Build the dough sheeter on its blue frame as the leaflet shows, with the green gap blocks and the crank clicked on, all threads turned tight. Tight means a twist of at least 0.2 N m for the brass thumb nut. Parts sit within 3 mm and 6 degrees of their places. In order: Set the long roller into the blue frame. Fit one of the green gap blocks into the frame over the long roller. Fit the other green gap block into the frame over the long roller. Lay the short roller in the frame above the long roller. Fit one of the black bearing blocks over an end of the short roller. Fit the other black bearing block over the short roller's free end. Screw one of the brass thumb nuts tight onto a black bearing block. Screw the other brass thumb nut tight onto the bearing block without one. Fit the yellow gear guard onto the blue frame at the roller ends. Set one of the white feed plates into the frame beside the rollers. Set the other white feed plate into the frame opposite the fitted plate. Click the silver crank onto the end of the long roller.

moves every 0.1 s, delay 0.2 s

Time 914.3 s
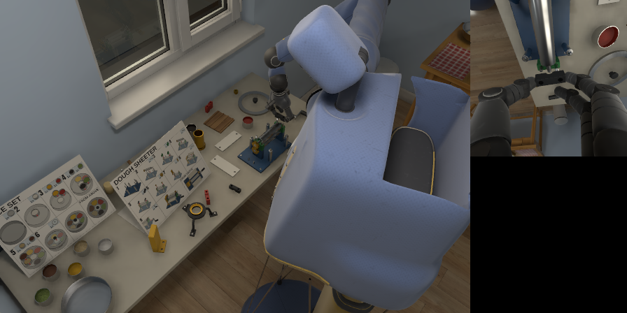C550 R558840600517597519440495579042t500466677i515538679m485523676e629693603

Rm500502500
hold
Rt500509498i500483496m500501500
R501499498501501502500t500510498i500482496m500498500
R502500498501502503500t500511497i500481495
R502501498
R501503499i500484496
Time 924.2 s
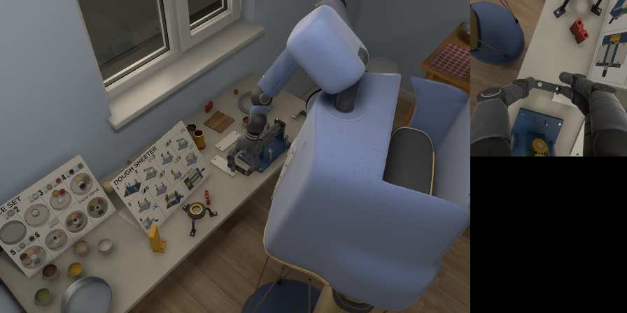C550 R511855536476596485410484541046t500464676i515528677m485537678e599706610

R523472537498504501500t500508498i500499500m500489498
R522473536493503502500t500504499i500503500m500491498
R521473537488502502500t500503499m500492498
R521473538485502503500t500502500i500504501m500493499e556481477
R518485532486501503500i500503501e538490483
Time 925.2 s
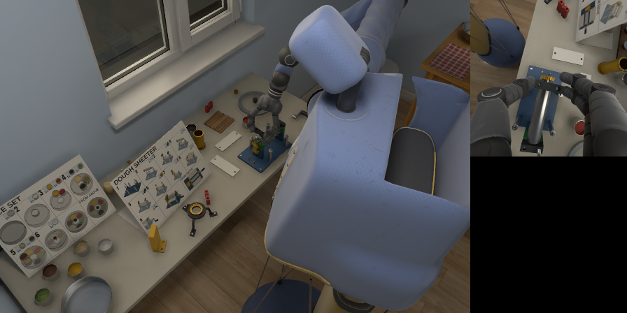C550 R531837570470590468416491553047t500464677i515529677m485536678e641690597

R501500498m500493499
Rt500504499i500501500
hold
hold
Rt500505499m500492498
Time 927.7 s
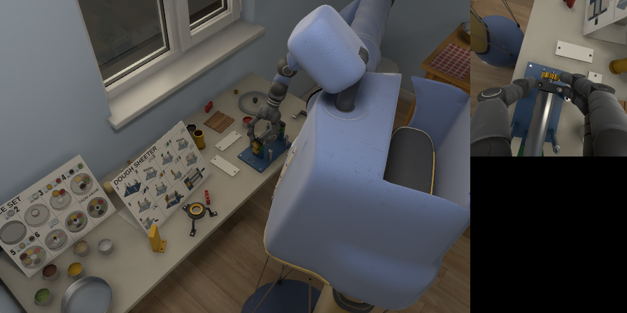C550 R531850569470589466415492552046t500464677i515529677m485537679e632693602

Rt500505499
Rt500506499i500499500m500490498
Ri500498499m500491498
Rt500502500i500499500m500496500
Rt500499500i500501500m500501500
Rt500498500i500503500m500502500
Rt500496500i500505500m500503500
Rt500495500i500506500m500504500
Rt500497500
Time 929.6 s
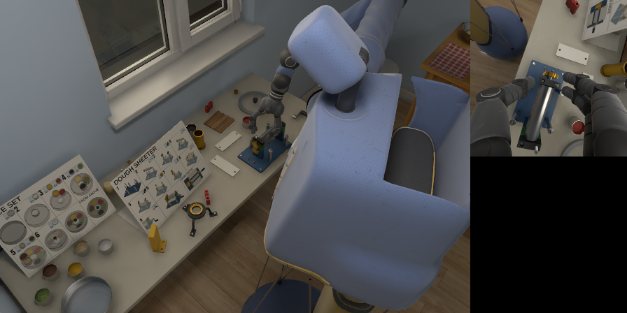C550 R535838570473593474409485540041t500468677i515530678m485532678e642689597

R514500500513486499500t500502500i500498500m500499500
R514499500512486499500t500505499i500496499m500496499
R514499500512486499500t500514496i500490497m500489497
R514499499512485498500t500500501i500500501m500500501
R515500500511485497500t500507498i500494499m500494499
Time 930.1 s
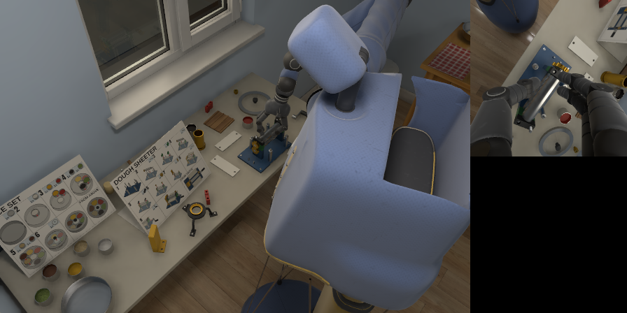C550 R541839571478597488403480513030t500474676i515526677m485527678e644687596

R515500499511486497500t500493503i500504502m500503502
R514500500511486497500
R514500500511485496500t500494502m500503501e502501499
R514501501510485496500
R514501503510485496500
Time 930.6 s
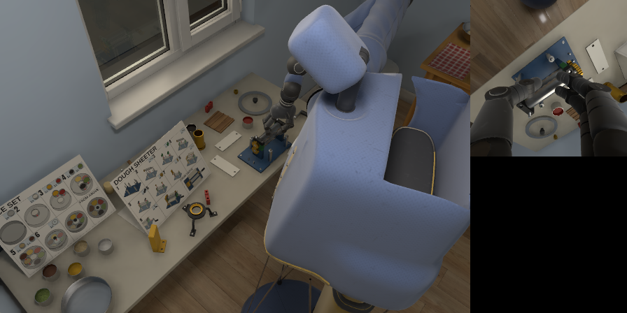C550 R550840572485599504403486478028t500474677i515525678m485524678e646686595

R515501503509484495500
R515502504508484495500
R514502505507484495500
R515503506506484494500
R515504508505483494500
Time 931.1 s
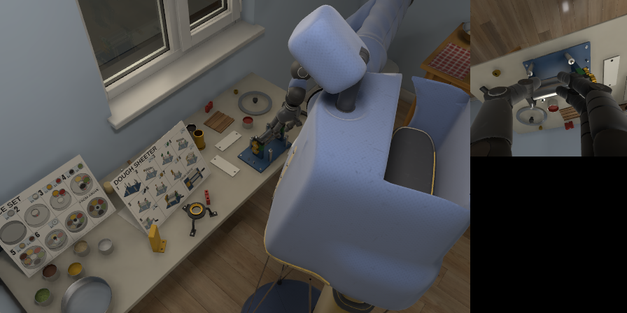C550 R557841575489598515413498451029t500473677i515525678m485525678e646686595

R515504509505483494500e506500497
R515504510504483494500e507500496
R514504511503483495500e506497497
R515505512502483495500
R515506513501482494500
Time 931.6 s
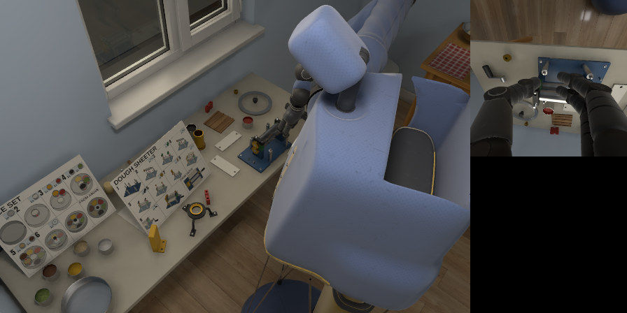C550 R566844581494598521437513424029t500473677i515525678m485525678e648684594

R515507514500482494500
R515507516499483495500
R514507517498483496500
R514507517497482496500
R514508518497482496500e505500497
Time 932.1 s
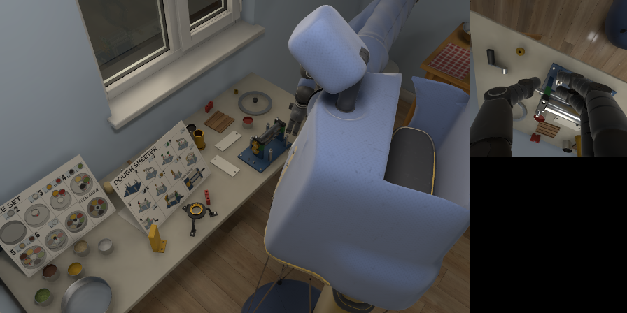C550 R575849590497598518467516407029t500473677i515525678m485525678e650682592

R514508519497482497500e503500498
R514508519496482497500e498498501
R514508519496482497500e497499502
R513508519496483498500e497501502
R514508519497483498500
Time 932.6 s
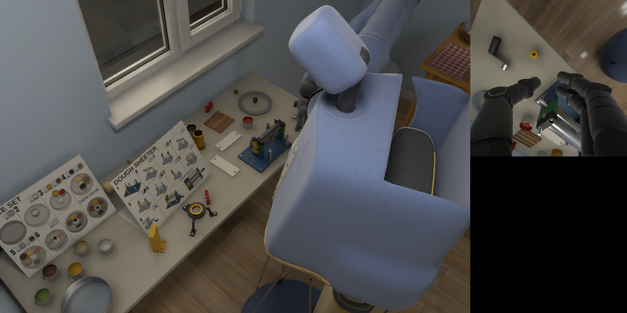C550 R582854601498600509502510400029t500473677i515525678m485525678e651681591

R514508519497482498500
R513508519496482498500
R512514516496484499500
R509520513497488499500
R506521507499493499500
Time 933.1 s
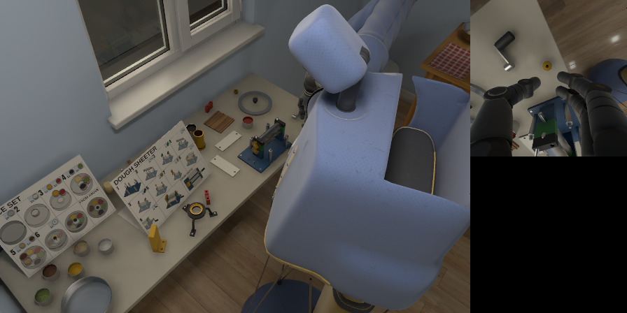C550 R590860611499600501535501406029t500473677i515525678m485525678e647681594

R502517502
R501510499
R500503498
hold
hold
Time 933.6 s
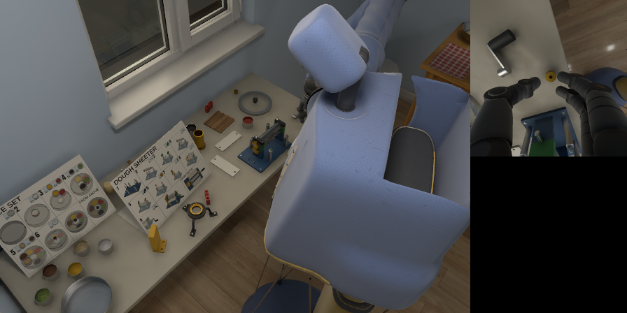C550 R591869613500600500541500409029t500473677i515525678m485525678e641685597

hold
R501504498
R502510498
R501515498
R500518498
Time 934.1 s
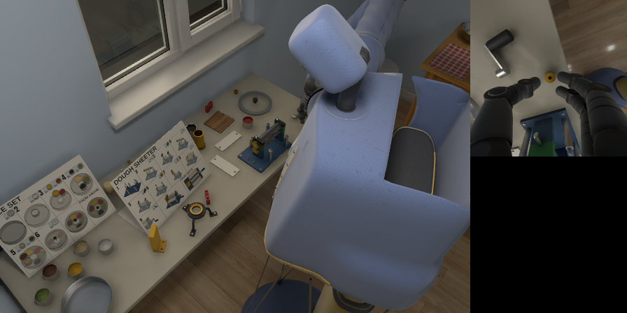C550 R592871613500600500541500409029t500473677i515525678m485525678e640686598

R500515498
R500509498
R501503499
hold
hold
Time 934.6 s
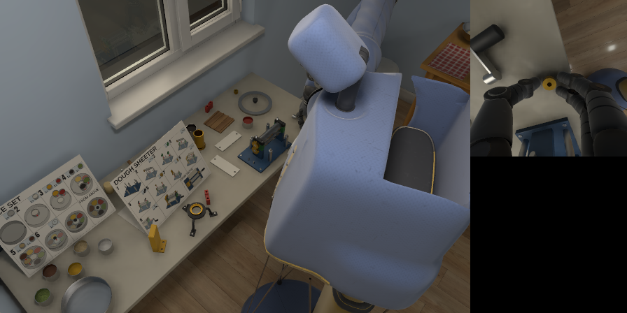C550 R592878613500600500541500409029t500473677i515525678m485525678e634690601

Rt500506500i500494500m500495500
hold
Rt500506500i500494500m500495500
Rt500506500i500494500m500495500
Rt500506500i500494500m500495500
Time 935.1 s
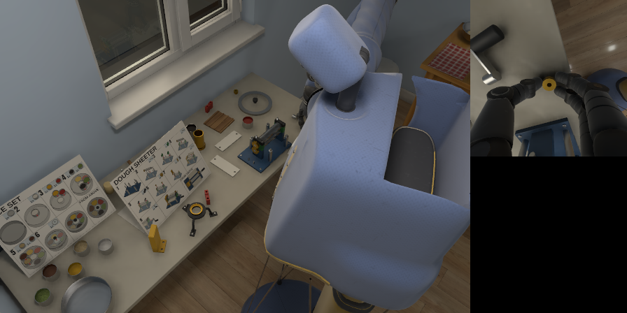C550 R592878613500600500541500409019t500479677i515520678m485521678e634690601

Rt500501500i500499500m500495500
Rt500503498i500497498m500498499
Rt500507497i500495498m500496498
Rt500511496i500493497m500494497
Ri500493497
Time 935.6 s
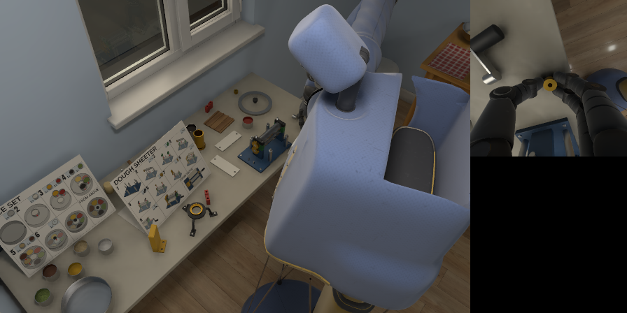C550 R592878613500600500541500409015t500481677i515518678m485518678e634690601

Ri500492497m500493497
hold
hold
R501490499m500493498
R500480499500499500500e514494495
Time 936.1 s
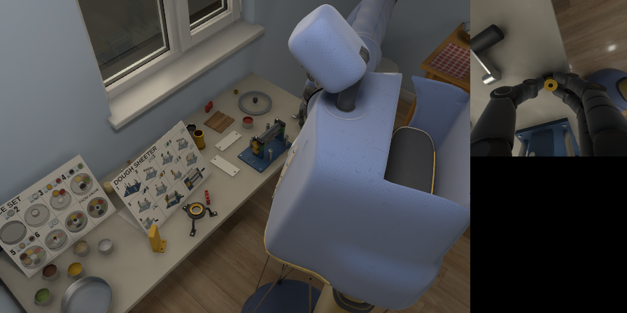C550 R592878613500600500541500409013t500482677i515517678m485518678e634690601

R498469498500497500500
R495463497501494500500
R492469496502488500500
R488479495502483500500
R486485496502482499500
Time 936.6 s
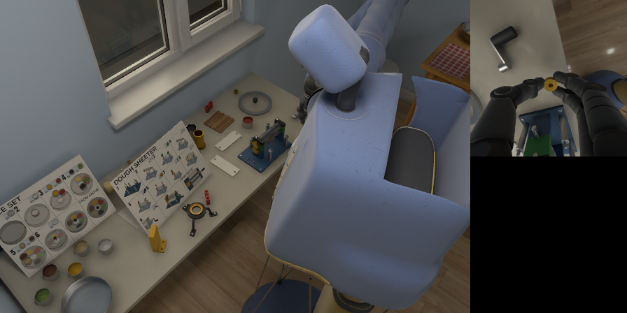C550 R589864612500600502550502413013t500482677i515517678m485518678e645683595

R485486496503482499500
R485486495503482499500
R486486494503482499500e502501499
R486485494502482499500
R485485494502482499500
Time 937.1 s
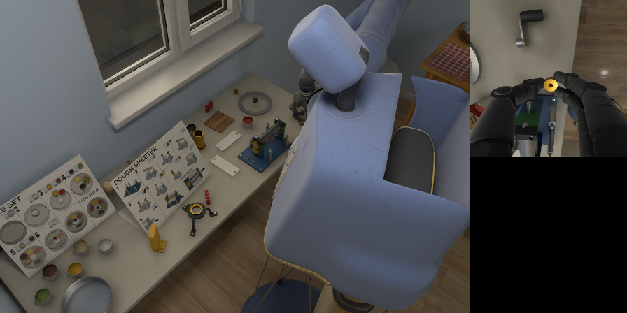C550 R581856610500600507577504436013t500482677i515517678m485518678e646681594

R486486495502482499500
R485486495501482499500
R486486495501482498500
R486485495501482498500
R486485495500482498500
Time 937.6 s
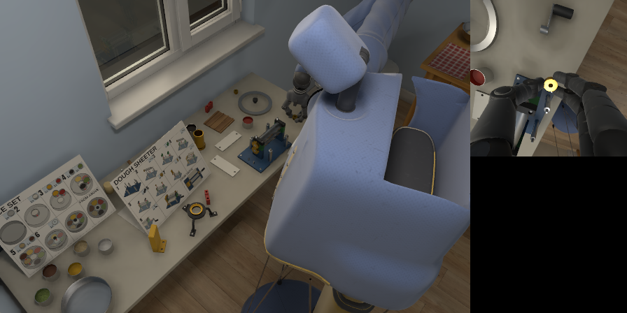C550 R573849608500600509594503467013t500482677i515517678m485518678e646680595

R486486495499482498500
R486486494499482499500e498503501
R486486495499482499500e498503501
R486485496498482499500e497503502
R486485495498482498500e495503503
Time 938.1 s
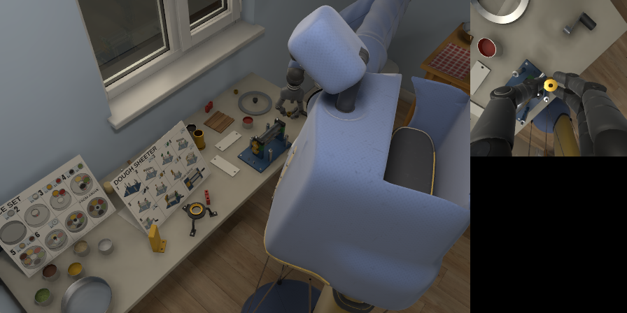C550 R565842605499600508600501501013t500482677i515517678m485518678e645681595

R486486495498482499500e495503503
R486486495497482499500
R485484496497482499500
R487488495498482499500
R489498495498485500500
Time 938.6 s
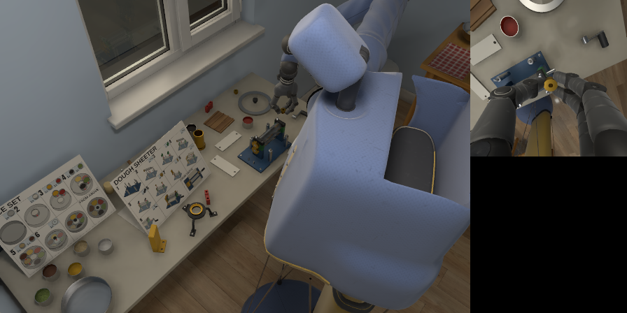C550 R557835603500600502593499535013t500482677i515517678m485518678e643681596

R491509496498488500500
R495515497
R499514499500498500500
R500508499
R501502498
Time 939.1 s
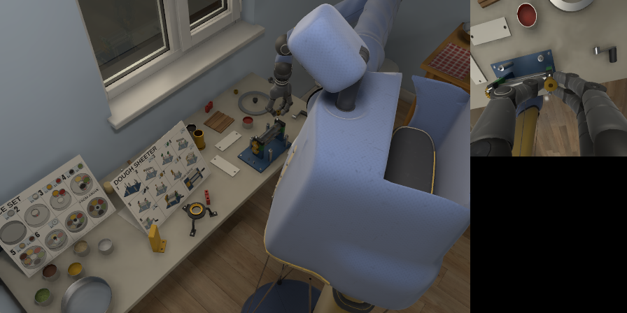C550 R553839602500600500585500552013t500482677i515517678m485518678e638684599

R501499498
hold
R500499499
hold
hold
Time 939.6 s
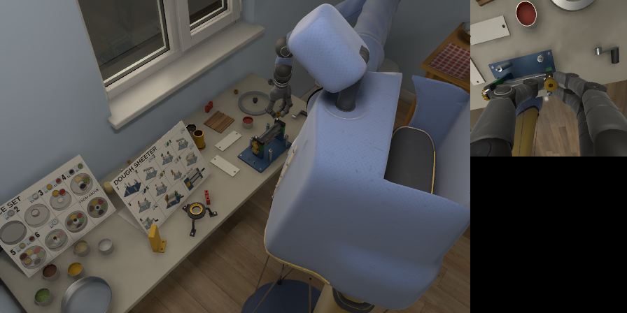C550 R553840602500600500585500552013t500482677i515517678m485518678e637685599

hold
R501501498
R500504498
R500505498
R501505499
R501505499
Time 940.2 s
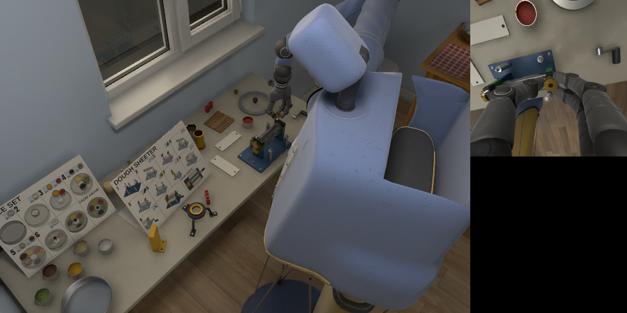C550 R553842602500600500585500552013t500482677i515517678m485518678e636685600

R500504499
Ri500494498
R500500499
hold
hold
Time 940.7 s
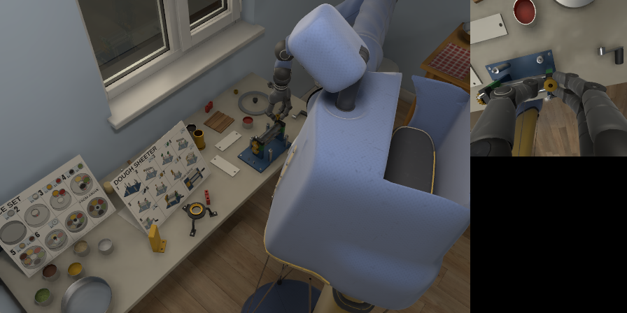C550 R553844602500600500585500552013t500482677i515517678m485518678e635686600

R500500499500520500500t500507497i500496499m500495498
R500500500500540500500t500502499i500499499m500498499e500503500
R500500501500547500500t500499500i500501500m500501500
R500500501500547500500
R501500500500548500500
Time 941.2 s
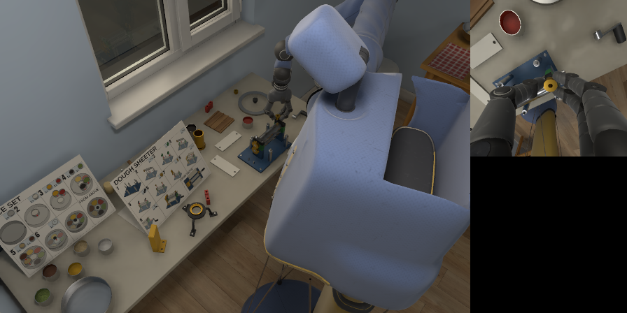C550 R553845603500600500600500508014t500481677i515517677m485518678e635687600

R501499500500548501500
R501499500500547501500e502503500
R501499500500547500500
R501499500500547500500m500498500
R502499499500547500500
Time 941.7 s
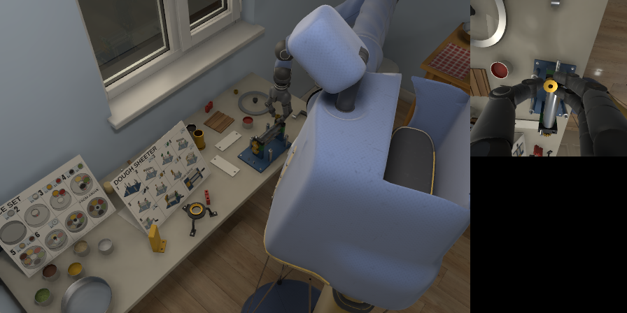C550 R553845604500600500568500426017t500480677i515518678m485520678e635687600

R502498499500547501500
R502499499500547501500t500502499m500497499
R502499499500547500500e502504500
R502499499500546500500m500496499
R502499499500546500500m500496499
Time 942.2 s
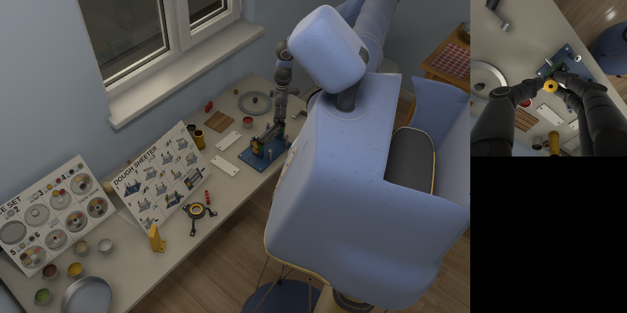C550 R554845603500600500485500401016t500480677i515518678m485520678e636687600

R502498498500547500500
R501498498500547500500
R501499498500547501500t500502500i500499500m500495498
R501499498500547501500e503501499
R501498497500547500500
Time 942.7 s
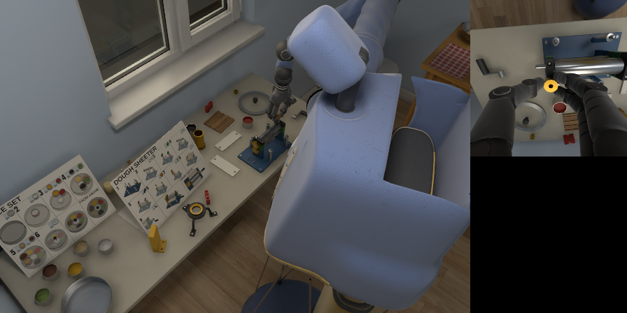C550 R555845603500600500413500450016t500481677i515518678m485520678e637687600

R501499497500547500500
R501499498500546500500
R500498498500546501500i500498499m500495498
R500499497500547501500e502503500
R500499497499547500500
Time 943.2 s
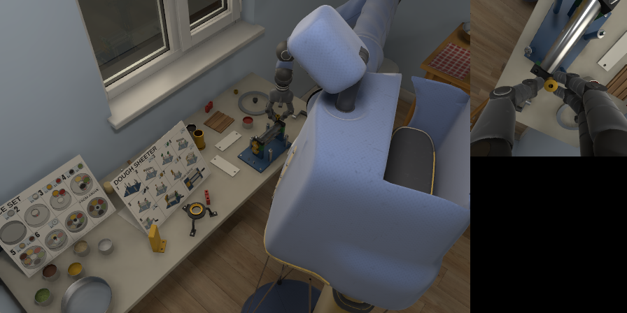C550 R555845602500600500407500536015t500481677i515518678m485519678e637687599

R500498498499547500500m500495499
R500498498500547500500
R499498498500547500500
R499499498500541500500t500502499
R500499498500523500500e502503500
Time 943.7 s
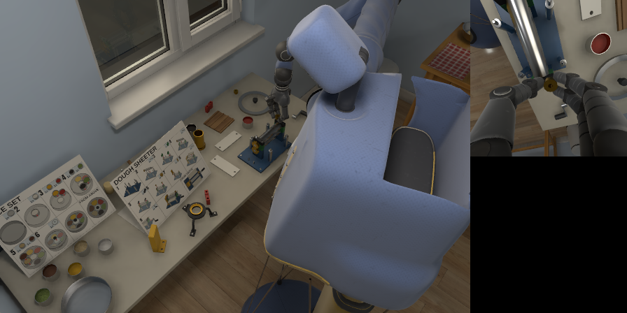C550 R554845602500600500470500595015t500481677i515518678m485519678e637688600

R501498498500507500500t500495499i500504500m500502499
Rt500494499i500506500m500503499
R501498498500494500500t500494499i500506500m500504499
R501498499501477500500t500497500i500505500m500504500
R501498500501461500500i500502501
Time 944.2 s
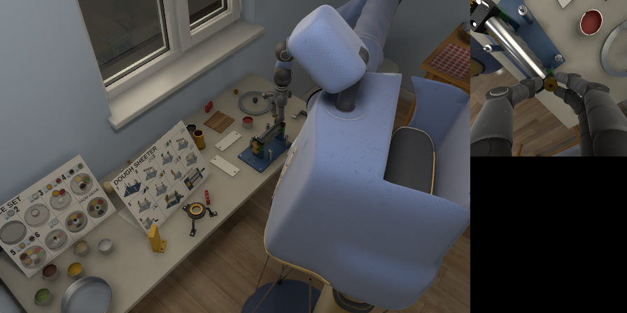C550 R554845601501600500487500599024t500475676i515523678m485521677e637689599

R502498500500454500500t500500501i500500501m500501501
R502498500500453500500i500499500
R502498500500453500500
R501497500500453500500t500501500e502501500
R500497500501453500500
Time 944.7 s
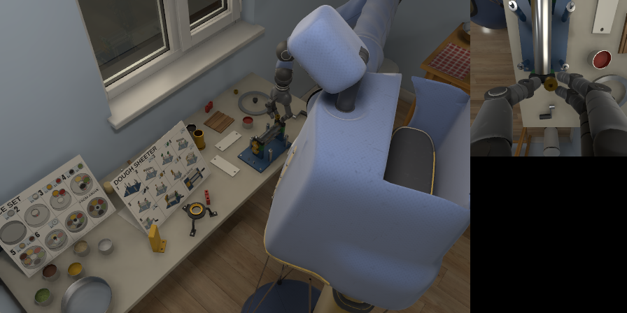C550 R555845602500600500418500557027t500474677i515524678m485524678e637687599

R500497500501454500500
R501498499500454499500
R500498500500454500500
R500498500501453500500
R500498500501453500500e499501501
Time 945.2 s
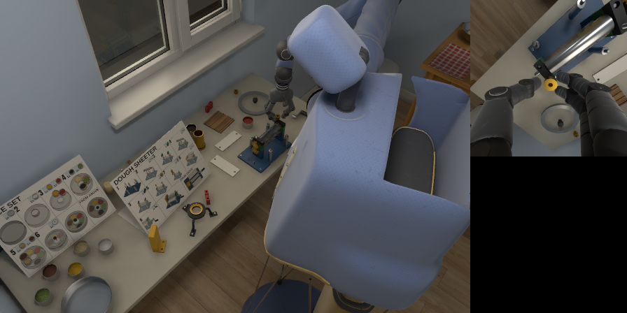C550 R555844603500600500404500472026t500475677i515524678m485523678e637687599

R499498499500453500500
R499498499500454500500
R500498499501454500500
R499498499501454500500e500503501
R499498499501453500500
